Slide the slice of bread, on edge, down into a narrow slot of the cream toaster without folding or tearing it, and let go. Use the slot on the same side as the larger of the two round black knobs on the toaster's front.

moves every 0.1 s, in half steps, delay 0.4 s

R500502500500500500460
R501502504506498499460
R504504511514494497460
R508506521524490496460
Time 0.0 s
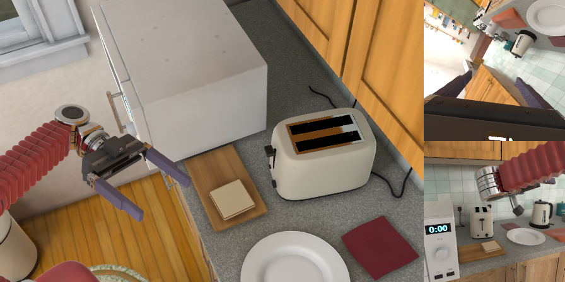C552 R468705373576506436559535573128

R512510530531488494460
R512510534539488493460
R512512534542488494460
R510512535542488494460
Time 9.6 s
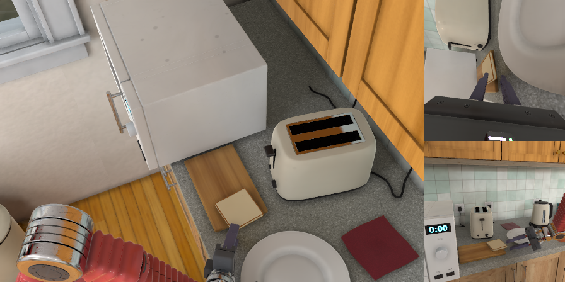C552 R499794399518542589492591459036

hold
hold
hold
hold
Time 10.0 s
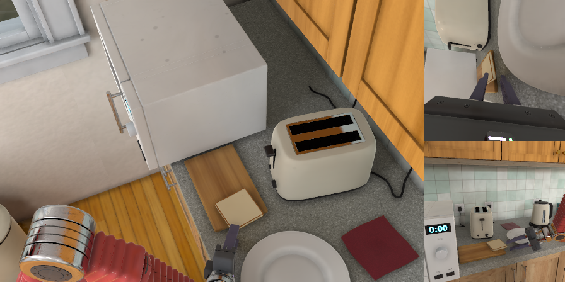C552 R499795399518542589492591459036

R498502509500504500500
R497500517500506500500
R496500525500508500500
R501502526500508500497
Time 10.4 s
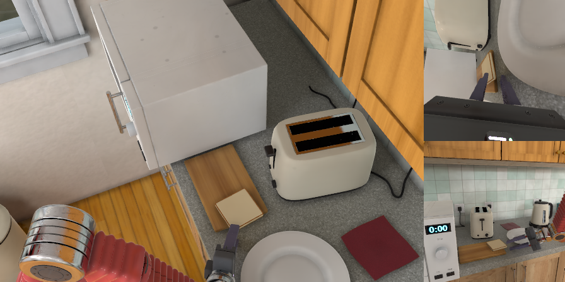C552 R499795399518542589492591459036

R503502526500506500496
R504502524
R503500518
R502502512
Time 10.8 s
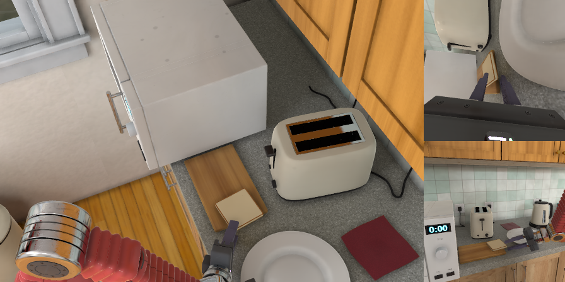C552 R499795403521542588490591459036

R501500506500500500497
hold
R500498500500500500497
R500500500
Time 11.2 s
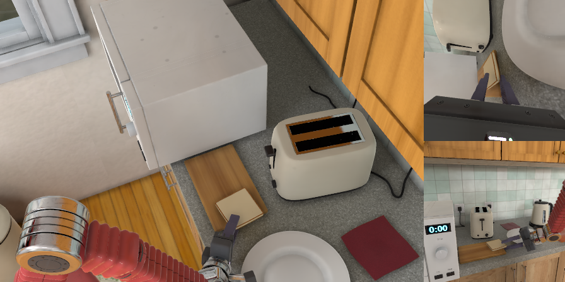C552 R499794407523542588490591459032

R500498500500500500497
hold
R500498500500500500497
hold
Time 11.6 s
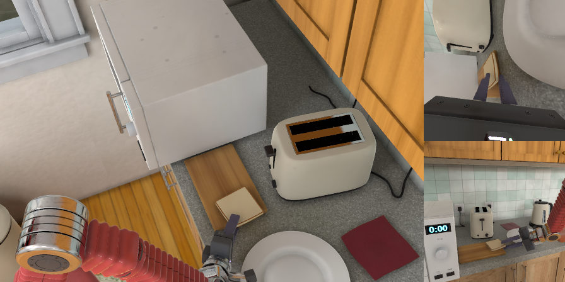C552 R500794408523542588490591459026

R500500500500500500497
hold
R500502500500500500497
hold
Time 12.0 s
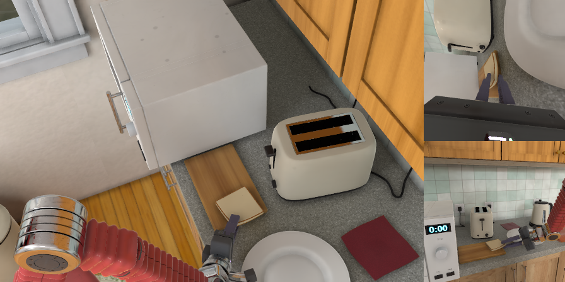C552 R500793408523542588490591459020

R500502500500500500497
R500498500498500498500
R500490502493498493500
R501480504485496486500
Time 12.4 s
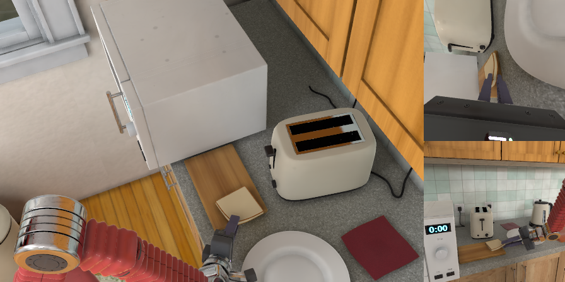C552 R500793408523542588490591459014

R501470508480494481500
R502462510475494476500
R502456510471492475500
R504452509471492473500
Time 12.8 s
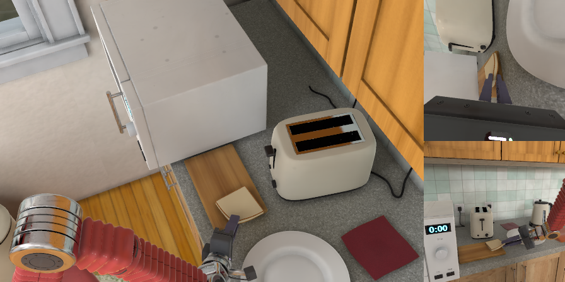C552 R500792408523544587492590456011

R506452511470490471500
R502454512470488471500
R502452512472488471500
R504452509475486472500
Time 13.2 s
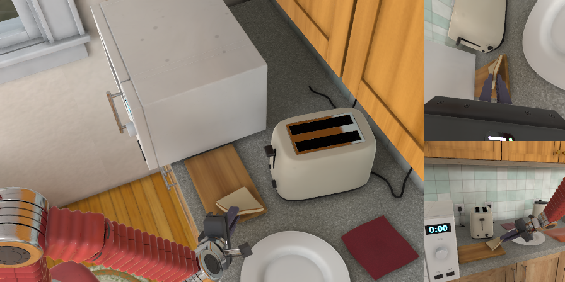C552 R500784410527555579509580441011

R503456508475484472500
R503456506473484473500
R501454504473484473500
R503448504473486473500
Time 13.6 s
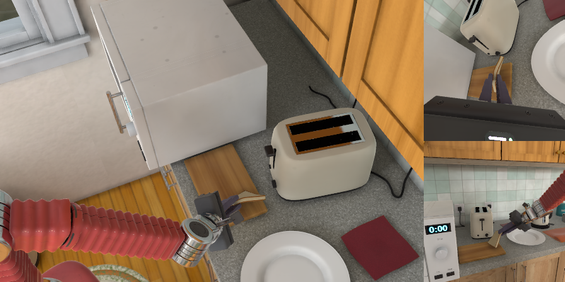C552 R501775412533563571526566429011

R502440502473488473500
R503426504475492472500
R504416501477500474500
R506410501480508477500
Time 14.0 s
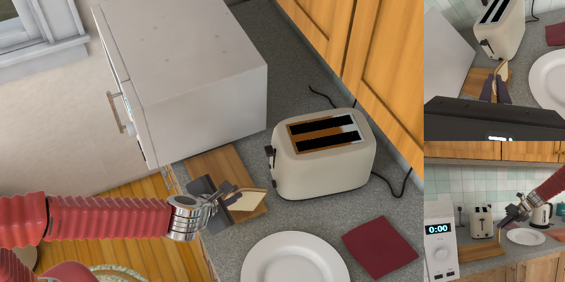C552 R502765413539569561547542422011

R509410502482514481500
R515410505485516483500
R531412513487520486500
R549414522492524489500
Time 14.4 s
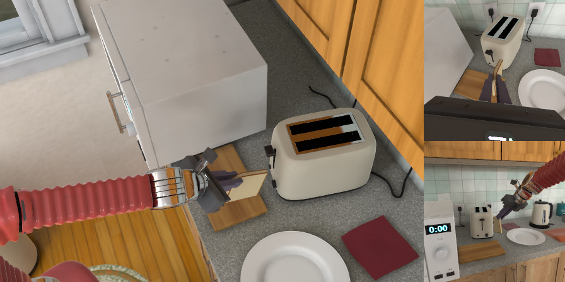C552 R502749414550570550555518419011

R569430534495526493500
R583446542499526494500
R594468548499526494500
R599480551501524492500
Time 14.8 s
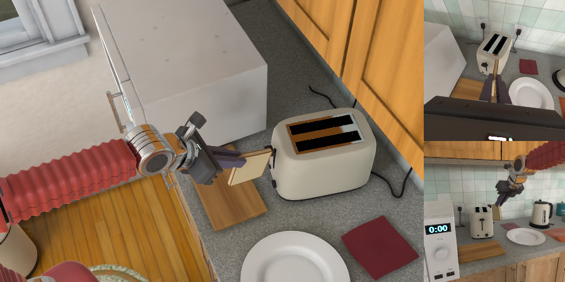C552 R507731415563569536546504411011

R601494553499520494500
R601500551501516494500
R599504549501510496500
R592504548501506496500
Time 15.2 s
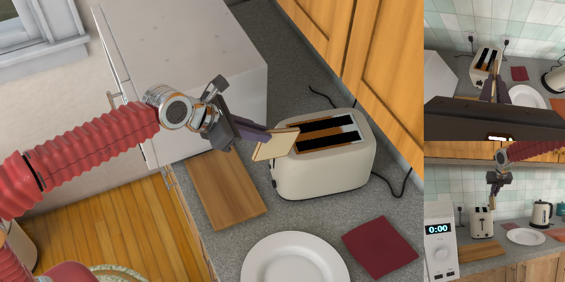C552 R523720424571567522529501404011

R583504544
R570504536
R552502527
R536502520
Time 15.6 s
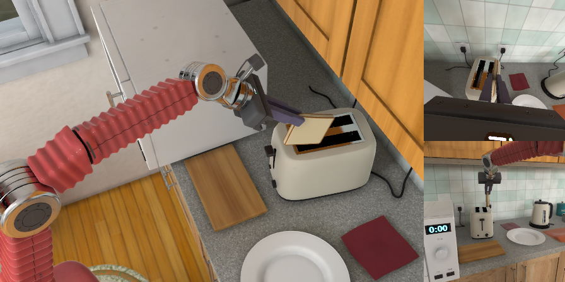C552 R543720434574565515520500402011

R520502511
hold
hold
hold
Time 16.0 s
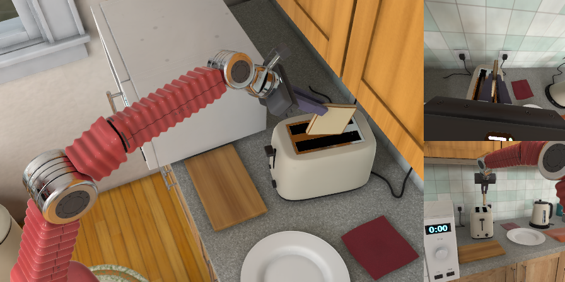C552 R556721441575565515519500402011

hold
hold
hold
hold
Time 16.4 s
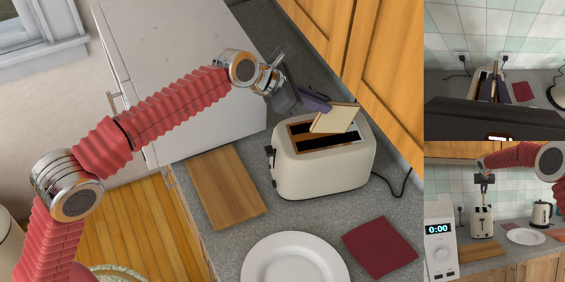C552 R558721442575564515519500402011

hold
hold
hold
hold
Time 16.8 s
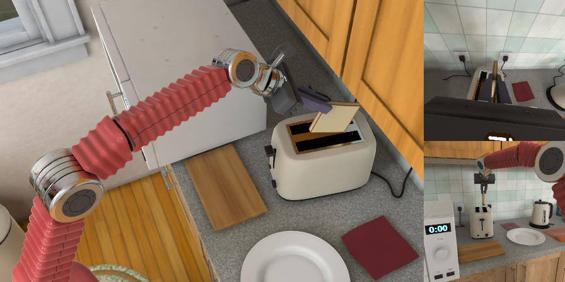C552 R558720442575564515519500402011

hold
R500506498
R497510496500502500497
R497518494498504500509
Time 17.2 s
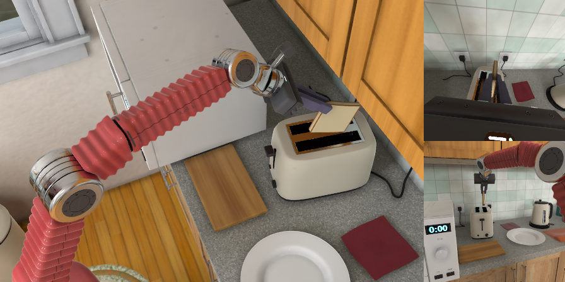C552 R558721442575564515519500402011

R495522493498506500500
R495528493500506500500
R495530495500504500500
R497536496500502500497
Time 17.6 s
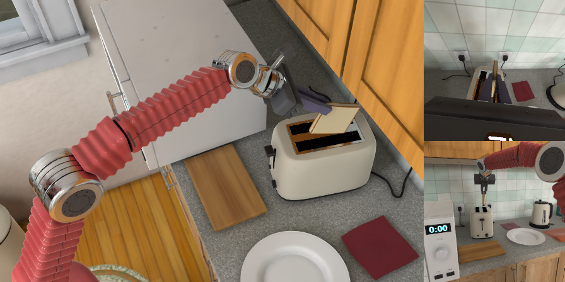C552 R558722442575564514518501402011

R498540498500502500497
R498540498
R498542500
R500544500500500500497
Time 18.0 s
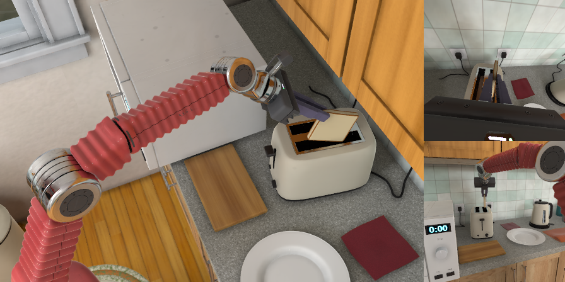C552 R557726440576564512515500401010

R498544500
R498542498500500500497
R498540498
R491538498501500496500
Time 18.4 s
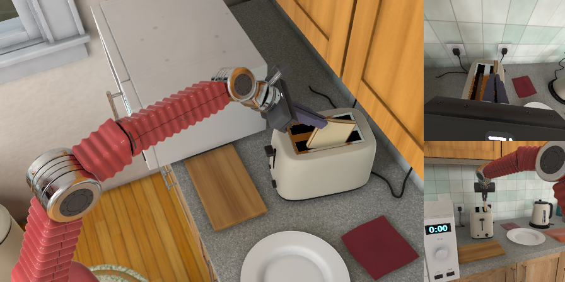C552 R557735440576564511514500401005

R485532497501500492509
R481524495500500490500
R482520493501500492500
R485512495
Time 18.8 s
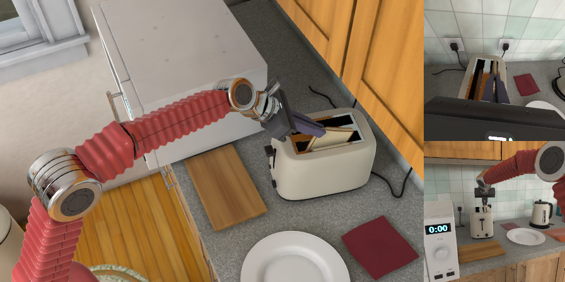C552 R557743440576564511514500401005

R487510496
R494506499500500500500
hold
hold
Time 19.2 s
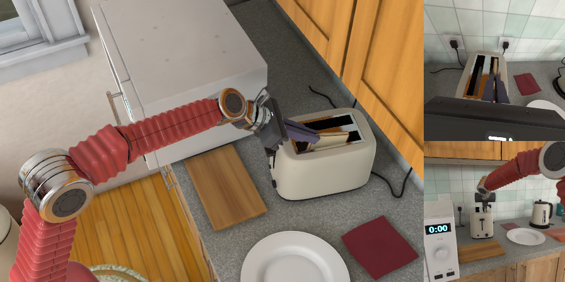C552 R554747440580559511514500401005

hold
R500502498500500500527
hold
hold
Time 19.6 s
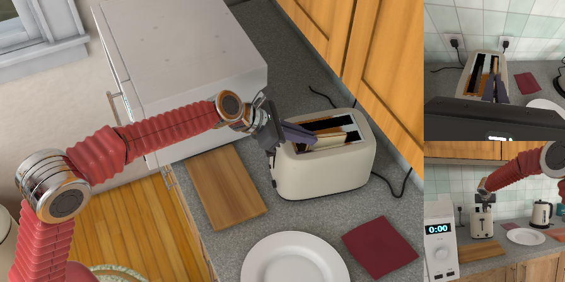C552 R553748439580559512515500401005

hold
hold
hold
hold
